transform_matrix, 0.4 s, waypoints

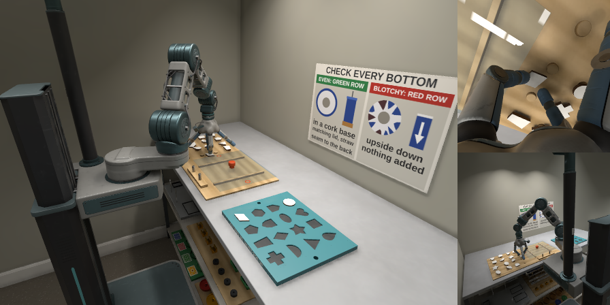R 463 228 45, 0 0 -100, 23 97 0, 25, tips 0 -22 158, 124 0 138, 0 22 158, -124 0 138. Base. Camera 25 -924 558, 39 83 -40, 90 -43 -1
matrix: -0.972 0.233 -0.003 0.463 0.233 0.972 -0.002 0.228 0.002 -0.003 -1.000 0.045; gripper: 0.025; thumb: 0.000 -0.022 0.158; index: 0.124 0.000 0.138; middle: 0.000 0.022 0.158; ring: -0.124 0.000 0.138
base: 0.000 0.000 0.000

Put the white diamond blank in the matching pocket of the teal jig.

matrix: -0.977 0.212 -0.004 0.464 0.212 0.977 -0.003 0.228 0.003 -0.004 -1.000 0.033; gripper: 0.023; thumb: 0.000 -0.020 0.158; middle: 0.000 0.020 0.158
